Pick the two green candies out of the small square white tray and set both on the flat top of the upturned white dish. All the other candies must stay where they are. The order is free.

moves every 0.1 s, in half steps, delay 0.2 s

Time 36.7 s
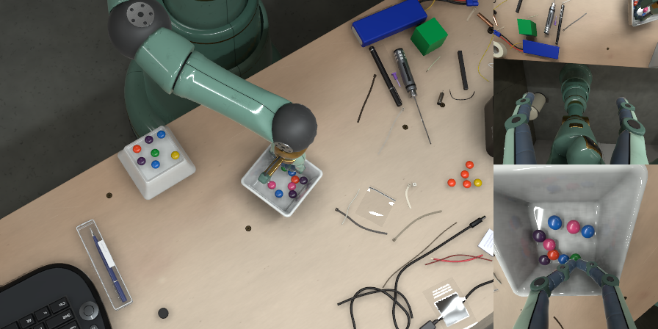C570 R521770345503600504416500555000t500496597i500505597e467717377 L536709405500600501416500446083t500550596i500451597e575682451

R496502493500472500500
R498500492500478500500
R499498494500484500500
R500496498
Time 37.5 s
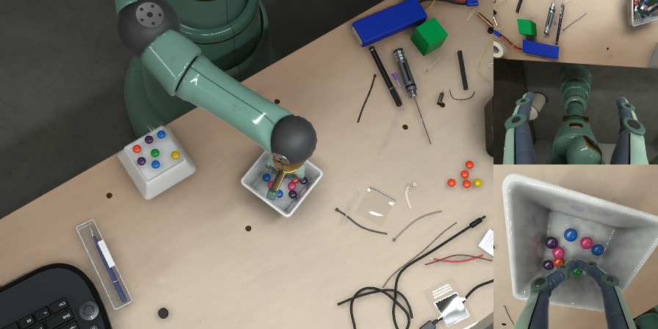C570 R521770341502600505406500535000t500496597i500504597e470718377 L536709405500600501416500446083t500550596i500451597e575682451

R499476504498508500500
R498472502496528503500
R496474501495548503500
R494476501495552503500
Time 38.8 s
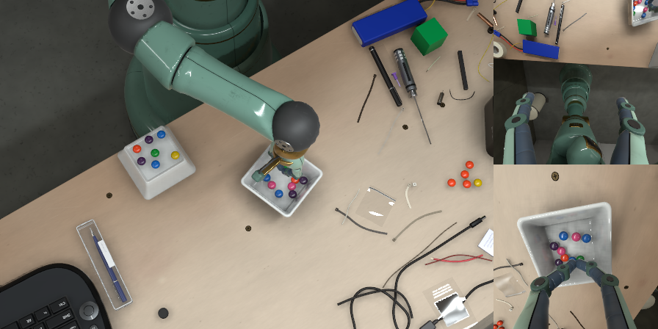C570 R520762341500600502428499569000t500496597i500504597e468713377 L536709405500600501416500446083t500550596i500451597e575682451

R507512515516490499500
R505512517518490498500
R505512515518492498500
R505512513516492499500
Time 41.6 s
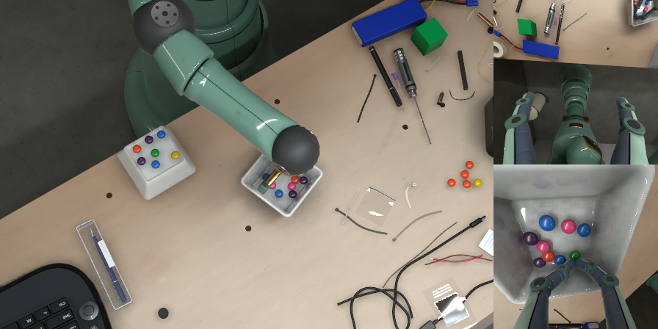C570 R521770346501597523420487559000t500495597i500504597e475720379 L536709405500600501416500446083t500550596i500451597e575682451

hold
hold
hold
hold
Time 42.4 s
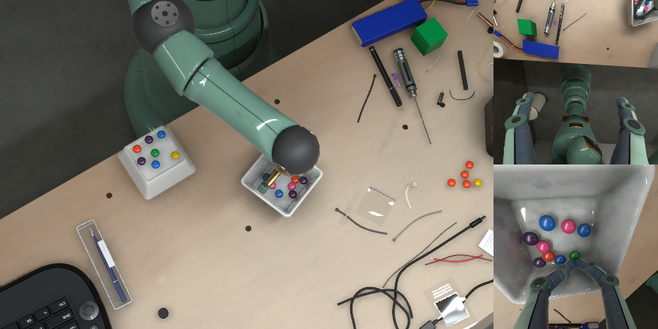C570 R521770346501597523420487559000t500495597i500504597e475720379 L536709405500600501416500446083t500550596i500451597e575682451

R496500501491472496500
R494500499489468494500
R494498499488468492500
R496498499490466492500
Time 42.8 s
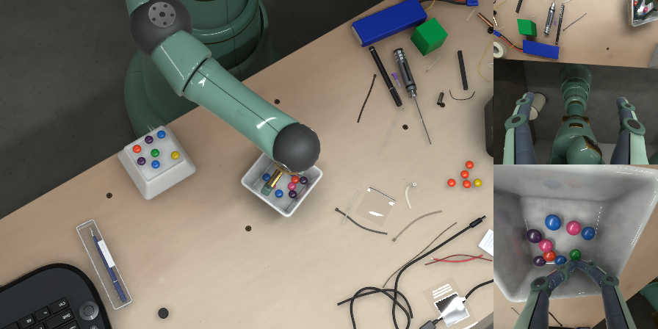C570 R521771345500598519412491546000t500496597i500504597e473719378 L536709404500600501416500446083t500550596i500451597e575682451

R497498496492466491500
R497498495493466493500
R497498495493468495500
R499496494494480499500
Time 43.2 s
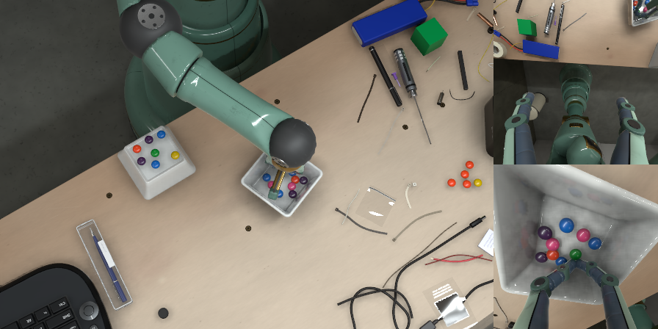C570 R520771344502599512403499523000t500496597i500504597e470719378 L536709405500600501416500446083t500550596i500451597e575682451

R499496496494494501500
hold
R498496502
R499492504
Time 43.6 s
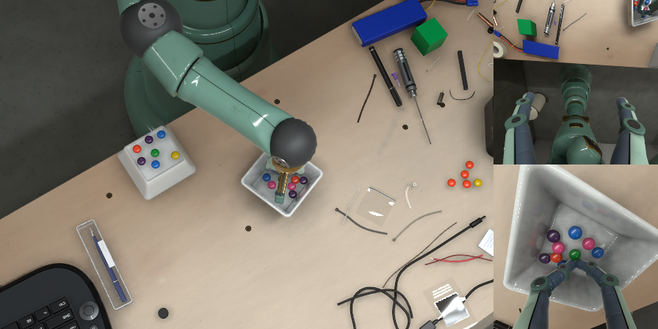C570 R520771342501600509401500514000t500496597i500504597e470719378 L536709405500600501416500446083t500550596i500451597e575682451

R499486504
R499480504498506500500
R499476504496516501500
R498476502495534503500
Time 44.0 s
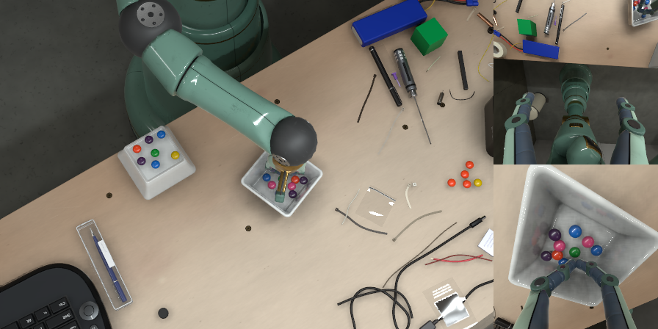C570 R520768342501600508401500516000t500496597i500504597e470717377 L536709405500600501416500446083t500550596i500451597e575682451

R498476500491552504500
R496478499491556504500
R495480497491548504500
R498488498494528501500
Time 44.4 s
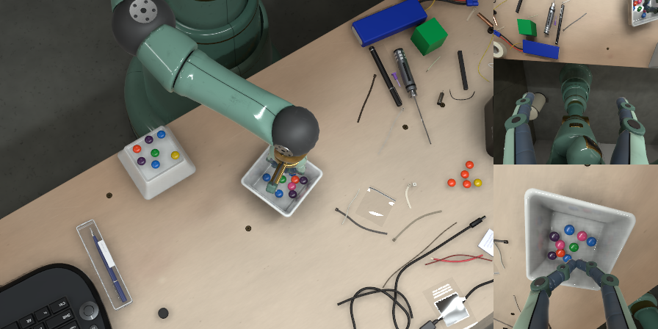C570 R520764341501600502412499547000t500496597i500504597e468715377 L536709405500600501416500446083t500550596i500451597e575682451

R498494502498510500500
hold
hold
hold
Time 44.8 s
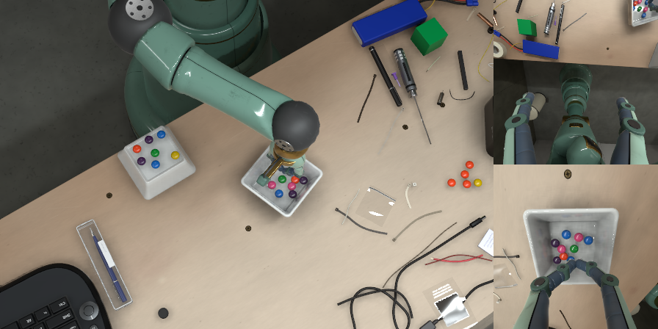C570 R520762341500600500418500558000t500496597i500504597e467714377 L536709405500600501416500446083t500550596i500451597e575682451

Rt500500501i500499500
Rt500490503i500511503
Rt500475505i500528504
Rt500464501i500537501
Rt500468498i500536497
Rt500477495
Rt500488496
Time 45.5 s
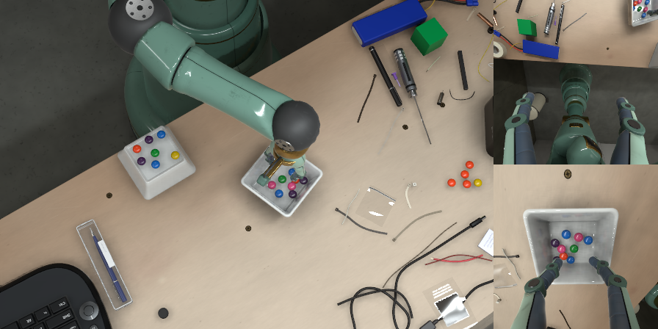C570 R520762341500600500418500558053t500467601i500532601e467714377 L536709405500600501416500446083t500550596i500451597e575682451

hold
hold
Rt500507499i500490497
Rt500512495i500488495
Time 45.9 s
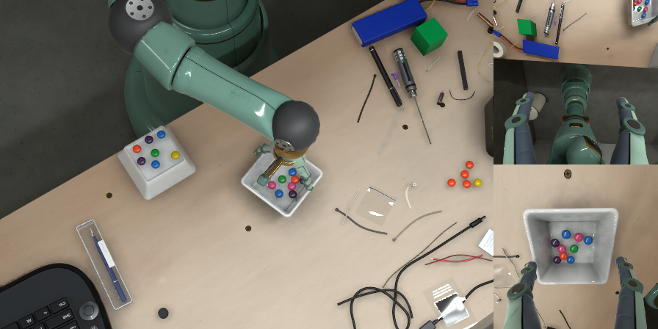C570 R520762341500600500418500558083t500451597i500549597e467714377 L536709405500600501416500446083t500550596i500451597e575682451

Rt500512494
Rt500510491i500488489
Rt500513491i500489491
Rt500511494i500490493
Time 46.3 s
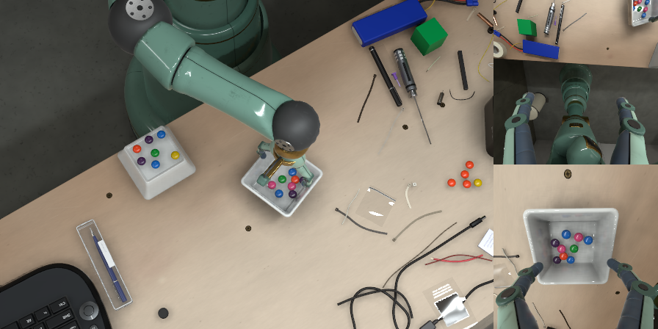C570 R520762341500600500418500558062t500463592i500536593e467714377 L536709405500600501416500446083t500550596i500451597e575682451

Rt500508497i500490497
Rt500511499i500490499
Rt500511499
Rt500513497i500496498
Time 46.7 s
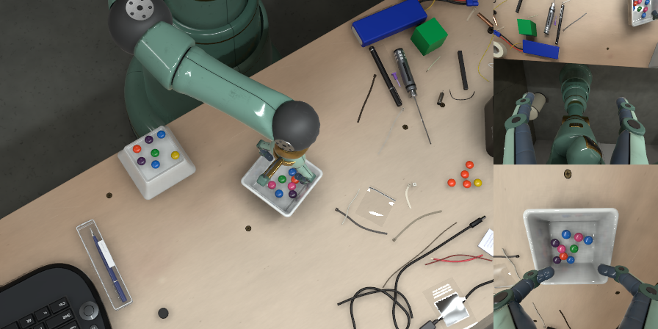C570 R520762341500600500418500558036t500476585i500523585e467714377 L536709405500600501416500446083t500550596i500451597e575682451

Rt500499500i500498500
Rt500497500i500496499
Rt500499499i500486494
Rt500502500i500497500
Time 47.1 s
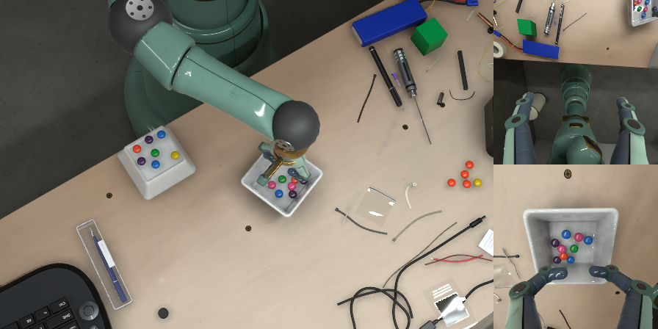C570 R520762341500600500418500558021t500485584i500517584e467714377 L536709405500600501416500446083t500550596i500451597e575682451

Rt500504499i500495499
Rt500509496i500491496
R499498504500510500500t500501501i500503502
R499498504500530500500e505494503
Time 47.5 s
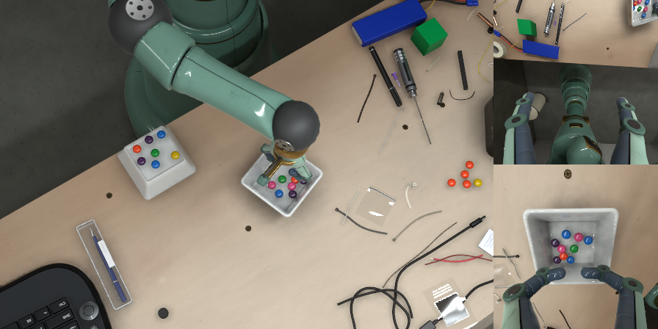C570 R520762341500600500418500558012t500486583i500510583e467714377 L536709405500600501416500446083t500550596i500451597e575682451

R499498504500544500500t500496503
R501498504500548500500
R499498504500548500500
R499498504500548500500
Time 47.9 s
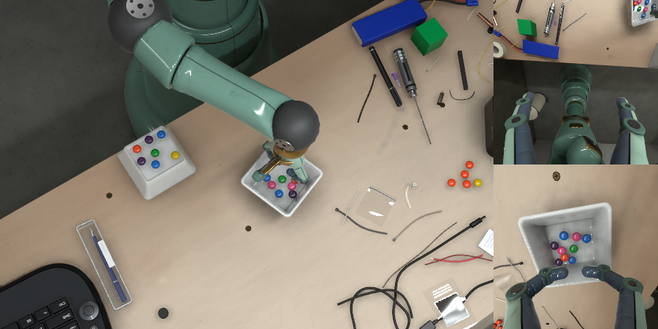C570 R520762341500600500434500575014t500487584i500512584e467713377 L535709405500600501416500446083t500550596i500451597e575682451

R498498502500548500500
R498498502500548500500
R499498504500536500500
R499498504500516500500
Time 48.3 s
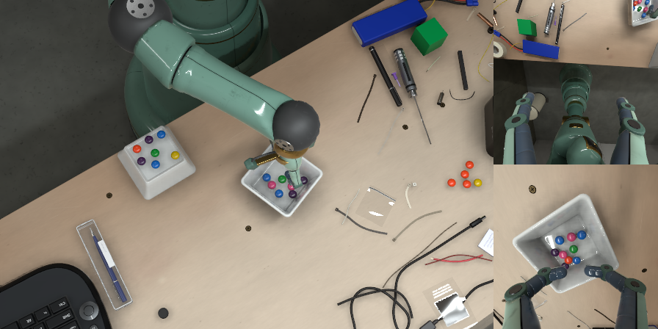C570 R520762341500600500465500594016t500486585i500513585e467713377 L536709405500600501416500446083t500550596i500451597e575682451

hold
hold
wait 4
R500510502
R500524502
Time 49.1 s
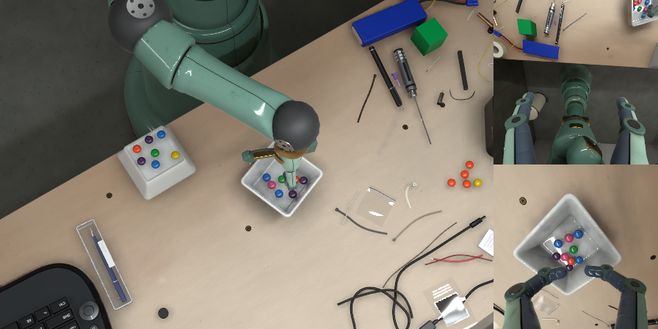C570 R520762341500600501476499597016t500486585i500513585e467713377 L536709405500600501416500446083t500550596i500451597e575682451

R500536500
R500542500
R500534502498500500500
R498524502
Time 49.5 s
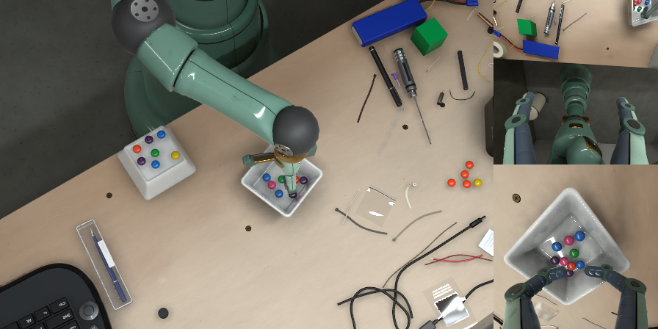C570 R520768340500600501476499597016t500486585i500513585e469716377 L536709405500600501416500446083t500550596i500451597e575682451

R498518502
R499514504
R499508504
hold
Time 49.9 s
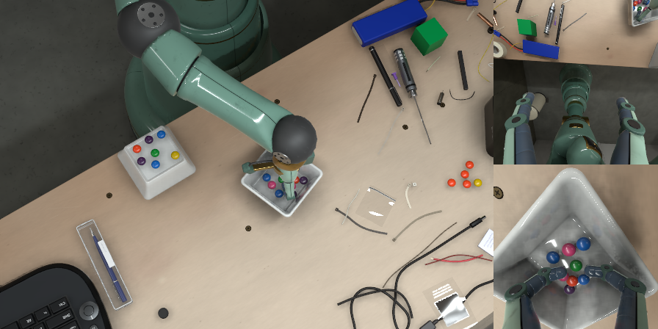C570 R520774340500600500476500597016t500486585i500513585e470719378 L536709405500600501416500446083t500550596i500451597e575682451

hold
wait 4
Rt500506500i500495500
hold
Ri500495500
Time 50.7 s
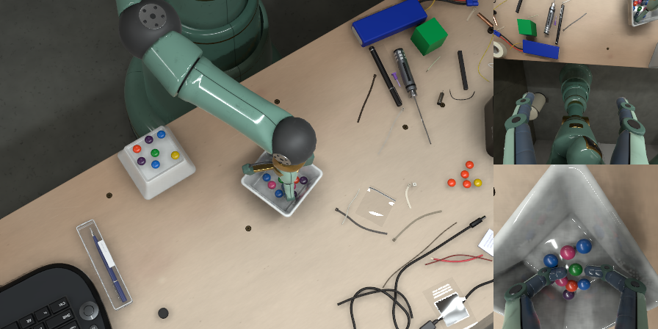C570 R520775340500600500476500597015t500487585i500513585e470719378 L536709405500600501416500446083t500550596i500451597e575682451

Rt500499499i500499499
Rt500500498i500497498
Ri500496498
Rt500502499i500497499
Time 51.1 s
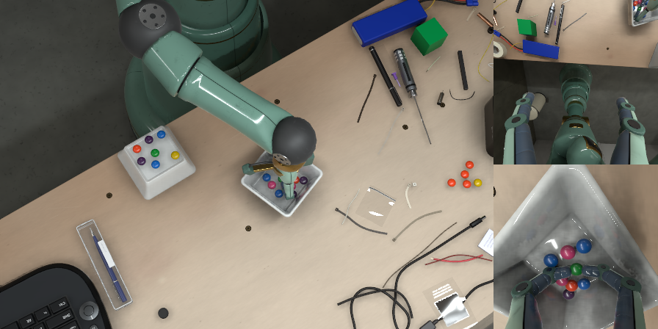C570 R520775340500600500476500597010t500490585i500510585e470719378 L536709405500600501416500446083t500550596i500451597e575682451

hold
hold
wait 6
R498496502
R498494502
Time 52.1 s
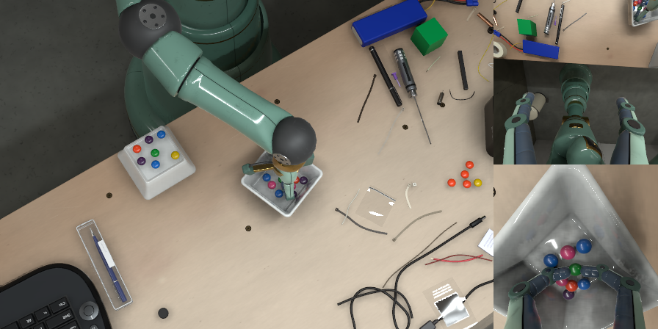C570 R520775340500600500476500597008t500490584i500509585e470719378 L536709405500600501416500446083t500550596i500451597e575682451

R499492504
R499488504
R498482502
R498478502
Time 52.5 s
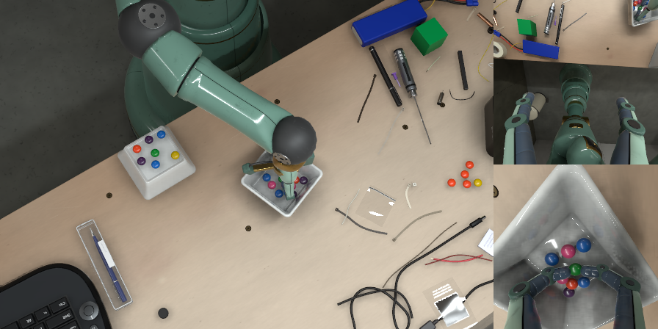C570 R520773340500600500476500597009t500490584i500510585e470718378 L536709405500600501416500446083t500550596i500451597e575682451

R499476504
R499470504
R499464504
R497462505
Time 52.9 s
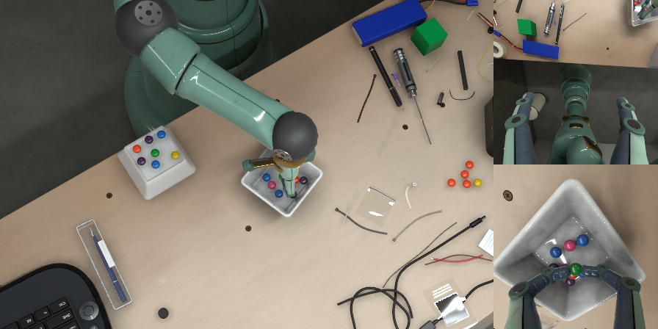C570 R520768340500600500476500597009t500490584i500510585e469716377 L536709405500600501416500446083t500550596i500451597e575682451

R493462505
R481466506500502500500
R463474507
R443482509500502500500
